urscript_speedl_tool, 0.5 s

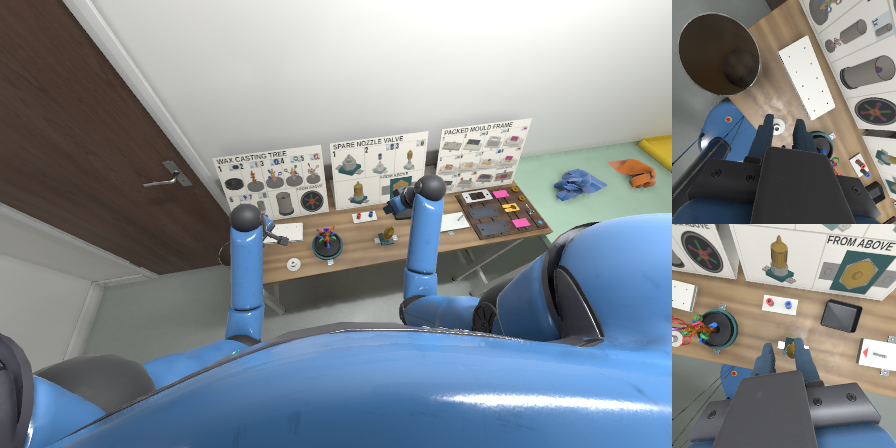R 196 657 454, -21 91 36, 87 0 50, 30. L -244 684 344, -11 97 23, 55 -14 82, 30. Base. Camera 875, 0 86 51, 100 0 0

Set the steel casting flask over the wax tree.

speedl(in_tool([0.000, 0.000, 0.000, 0.00, 0.00, 0.00]), a=5) # right
rq_move(175) # right
speedl(in_tool([0.161, -0.203, 0.000, -0.08, 0.28, 0.91]), a=5) # left
rq_move(174) # left
set_base([0.000, 0.000, 0.000])
